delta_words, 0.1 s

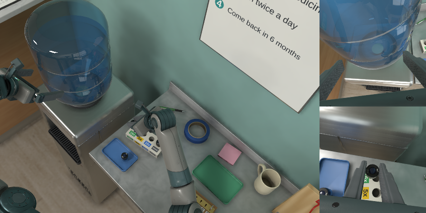R -39 1184 654, -43 81 40, 69 0 73, 27. L -340 932 656, 32 73 60, 83 9 -55, 128. Camera 1292, 5 85 53, 100 -6 0

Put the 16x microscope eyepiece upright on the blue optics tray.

R left 34 up 5 near 37 ccw 8 close 6 L right 0 tipaway 0
